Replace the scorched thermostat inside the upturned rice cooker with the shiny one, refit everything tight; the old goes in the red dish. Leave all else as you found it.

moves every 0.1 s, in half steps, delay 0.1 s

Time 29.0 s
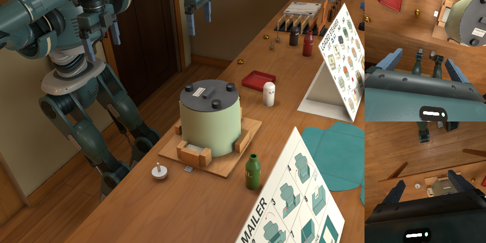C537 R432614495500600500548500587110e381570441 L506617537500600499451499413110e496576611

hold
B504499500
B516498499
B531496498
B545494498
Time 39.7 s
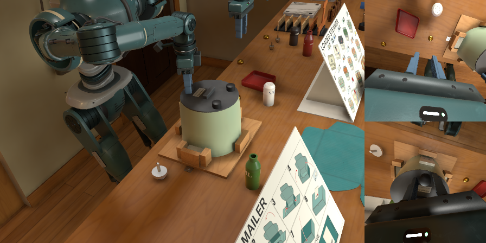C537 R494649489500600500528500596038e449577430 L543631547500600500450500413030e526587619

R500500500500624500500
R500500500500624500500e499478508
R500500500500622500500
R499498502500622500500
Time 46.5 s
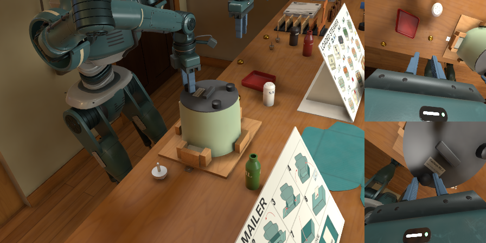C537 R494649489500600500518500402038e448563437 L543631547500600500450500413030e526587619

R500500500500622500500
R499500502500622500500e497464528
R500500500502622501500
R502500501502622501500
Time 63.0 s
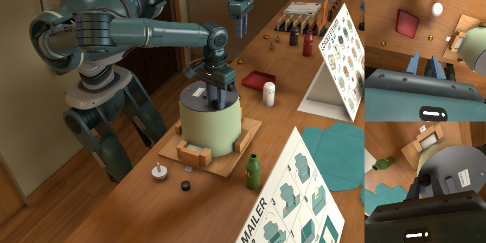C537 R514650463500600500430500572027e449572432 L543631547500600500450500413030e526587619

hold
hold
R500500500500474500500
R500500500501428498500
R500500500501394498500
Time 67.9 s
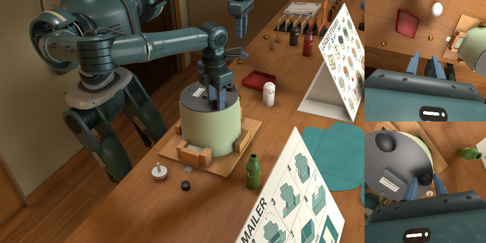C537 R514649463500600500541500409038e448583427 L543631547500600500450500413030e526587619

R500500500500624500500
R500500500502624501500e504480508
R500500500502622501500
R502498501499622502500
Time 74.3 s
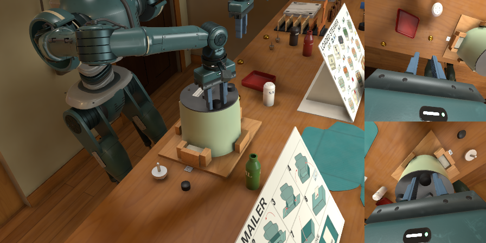C537 R514649463500600500405500469038e448578429 L543631547500600500450500413030e526587619

R500500500502574501500
R500500500
R500498500499504502500
hold
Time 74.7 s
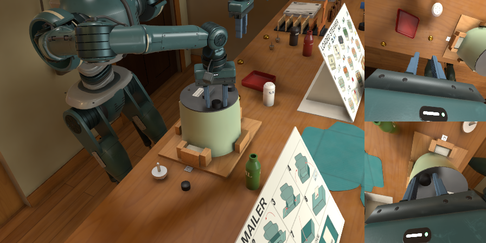C537 R514649463500600500400500501038e448577429 L543631547500600500450500413030e526587619

R500500500
R500500500500498500462
R500502500501496498500
R500500500501486498500
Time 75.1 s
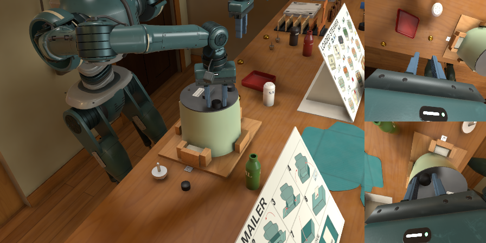C537 R514649463500600500400500500028e448577429 L543631547500600500450500413030e526587619

R500500500500446500500e500502500
R500500500498402499500
R500500500498382499500
R500500500500378500500
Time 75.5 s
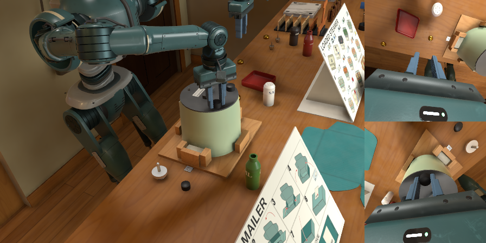C537 R514649463500600500411500454027e448578429 L543631547500600500450500413030e526587619

R500500500500378500500
R500500500501378498500e499510496
R500500500501378498500
R500500500501376498500
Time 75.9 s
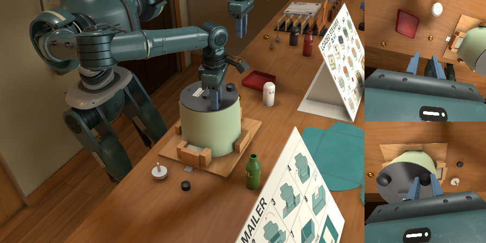C537 R514649463500600500491500400027e448581428 L543631547500600500450500413030e526587619

R502500501501376498500
R500500500501378498500
R500500500501378498500
R500500500501378498500e499506497
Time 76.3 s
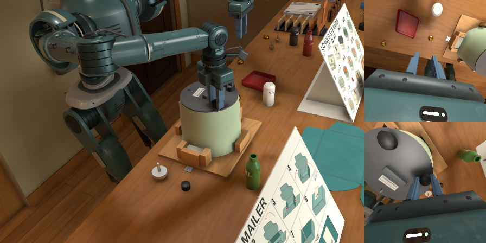C537 R514649463500600500572500430027e448585427 L543631547500600500450500413030e526587619

R500500500501376498500
R500500500499378497500
R500500500499378497500
R500500500501376498500
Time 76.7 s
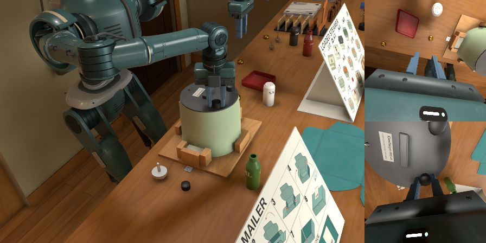C537 R514649463500600500599500512027e448587426 L543631547500600500450500413030e526587619

R500500500501378498500e499506497
R500500500501378498500
R500500500501376498500
R500500500501376498500
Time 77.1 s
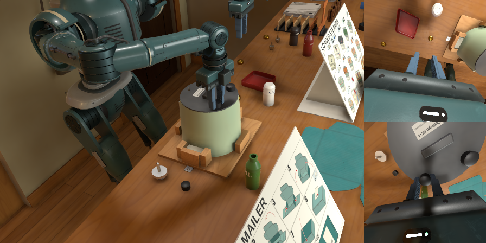C537 R514649463499600500553500585027e448588426 L543631547500600500450500413030e526587619

R500500500501378498500
R500500500501384498500e495502496
R500500500501426498500
hold
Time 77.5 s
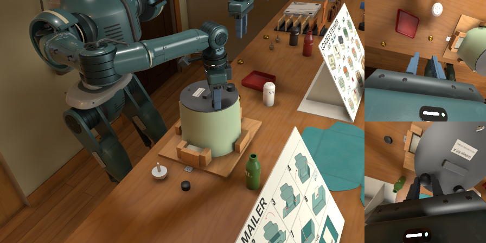C537 R514649463500600500480500598027e448589426 L543631547500600500450500413030e526587619

hold
hold
R500500500500504500511
R500500500502514501500
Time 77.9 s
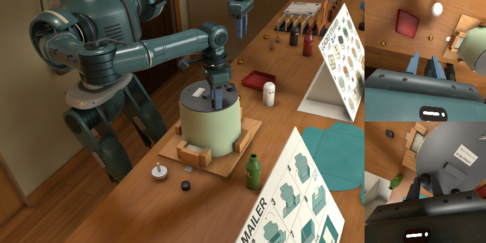C537 R514649463500600499479500598031e448589426 L543631547500600500450500413030e526587619

R500500500503552499500
R500500500500592500500
R500500500500610500500
R500500500500614500500
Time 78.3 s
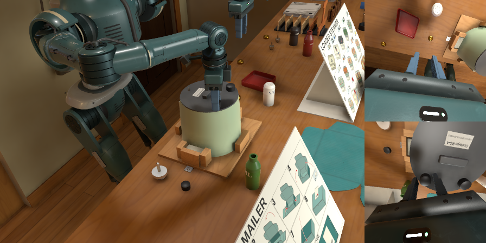C537 R514649463500600500535500594038e448589426 L543631547500600500450500413030e526587619

R501500498502614501500e501488503
R500500500502616501500
R500500500500616500500
R500500500500616500500
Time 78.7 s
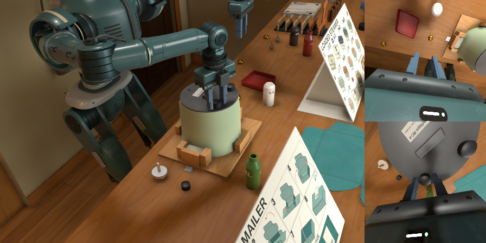C537 R514649463500600500593500538038e448587426 L543631547500600500450500413030e526587619

R500500500500616500500
R499500502502614501500
R499500502502614501500
R500500500502614501500e503484505
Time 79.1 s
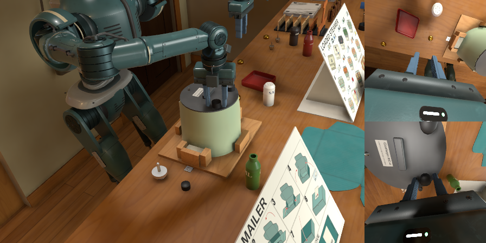C537 R514649463500600500594500466038e448586426 L543631547500600500450500413030e526587619

R500500500499616502500
R500500500499616502500
R500500500500614500500
R500500500500614500500
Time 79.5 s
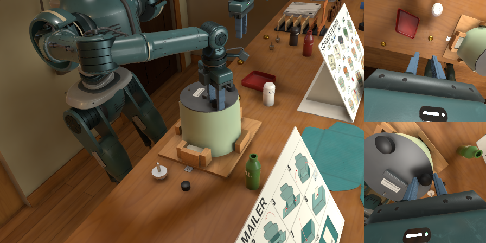C537 R514649463500600500527500404038e448583427 L543631547500600500450500413030e526587619

R500500500500614500500
R502500501500616500500
R500500500502616501500e502480507
R500500500502614501500
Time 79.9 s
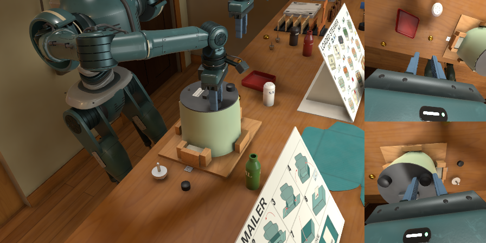C537 R514649463500600500448500415038e448580428 L543631547500600500450500413030e526587619

R500498500500616500500
R500500500499608502500
R500500500500570500500
hold
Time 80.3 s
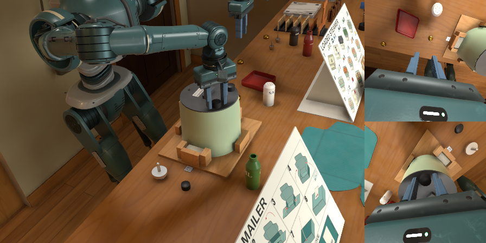C537 R514649463500600500405500469038e448577429 L543631547500600500450500413030e526587619

R500500500500504500500
hold
R500500500500498500462
R500500500500496500500
R500502500500486500500
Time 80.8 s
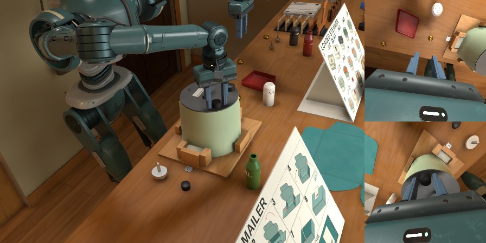C537 R514649463500600500404500471032e448577429 L543631547500600500450500413030e526587619

R500502500500448500500
R500500500500408500500
R500500500500388500500
R500500500500384500500
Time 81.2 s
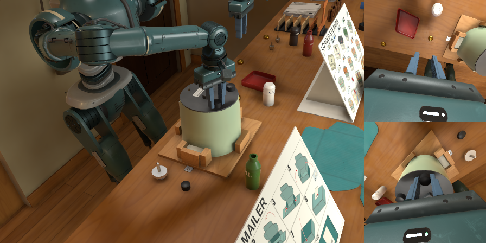C537 R514649463500600500427500432027e448580428 L543631547500600500450500413030e526587619

R500500500500384500500
R500500500500386500500
R500500500501386498500e501506498
R500500500501386498500
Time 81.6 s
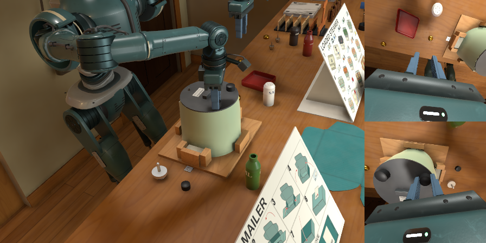C537 R514649463499600500502500400027e448583427 L543631547500600500450500413030e526587619

R500500500499386497500
R500500500501384498500
R500500500501384498500
R500500500498386499500
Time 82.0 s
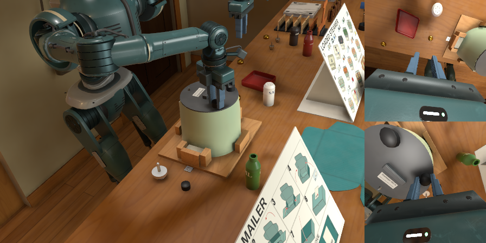C537 R514649463500600501575501434027e448585427 L543631547500600500450500413030e526587619

R500500500498384499500
R500500500501384498500e497504497
R500500500501384498500
R500500500501384498500
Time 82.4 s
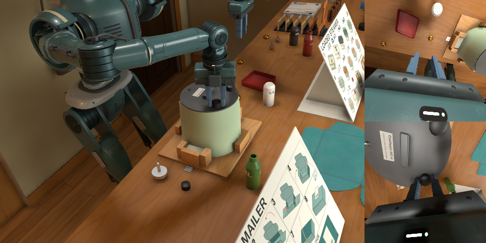C537 R514649463499600500599500512027e448587426 L543631547500600500450500413030e526587619

R500500500499386497500
R500500500499384497500
R500500500500386500500
R500498500500386500500e500502500
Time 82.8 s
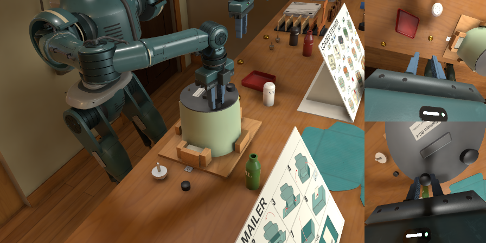C537 R514649463500600500557500582027e448589426 L543631547500600500450500413030e526587619

R500498500500386500500
R500496500500392500500
R500498500500432500500
R500500500500472500500
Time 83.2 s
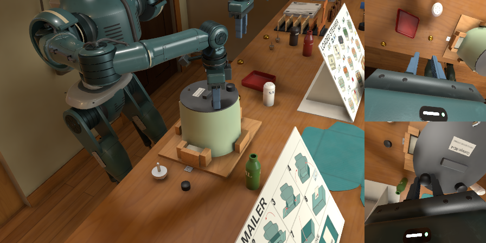C537 R514648463500600500484500599027e448590426 L543631547500600500450500413030e526587619

hold
hold
R500482500500508500500
R497462495500522500500
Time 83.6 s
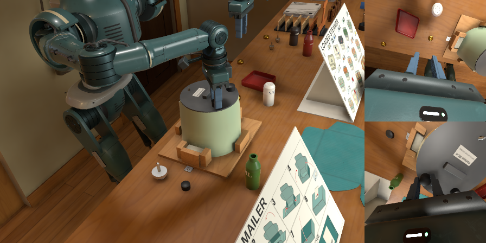C537 R514648463500600500479500598027e448589426 L543631547500600500450500413030e526587619

R492452474500554500500
R485460451500584500500
R477490429500604500500e456484473
R473520417500612500500
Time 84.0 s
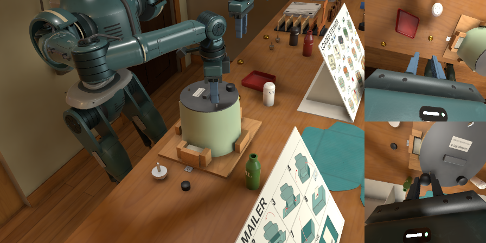C537 R512639456500600500524500597027e442585422 L543631547500600500450500413030e526587619

R471544417502616501500
R473558422502618501500
R477568429499618502500
R480574434499618502500
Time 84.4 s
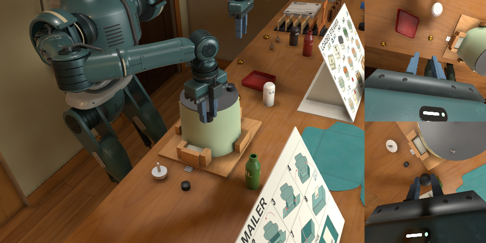C537 R507647440500600501583499556027e435588417 L543631547500600500450500413030e526587619

R482578441500618500500e477528486
R484584448500620500500e480528489
R485588455500618500500e490534492
R487592462500618500500e496536494
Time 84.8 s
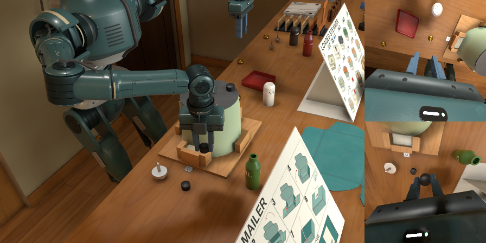C537 R502666427500600501593500462027e429596414 L543631547500600500450500413030e526586619

R492594472500616500500
R494596481500616500500
R497584489500598500500
R496572492499576502500
